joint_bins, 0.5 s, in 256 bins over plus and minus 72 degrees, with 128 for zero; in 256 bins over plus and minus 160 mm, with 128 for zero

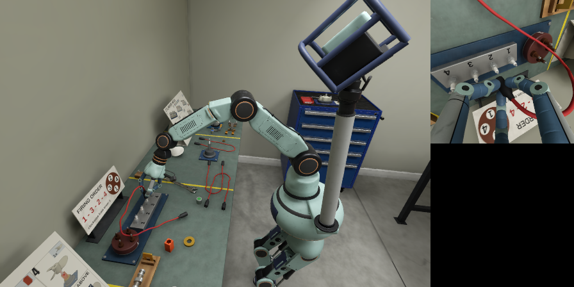R joints -5 37 80 29 37 -59, 658 136 141, 34 33 -88, 63 61 48, 13, tips 0 -12 144, 14 5 145, -14 6 145. Torso joints 286. Base. Camera 310 907 857, 6 -86 -50, -100 -8 2

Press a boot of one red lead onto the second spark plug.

127 132 136 163 106 106 1 128 128 128 128 128 128 128 128 128 128 128 128 128
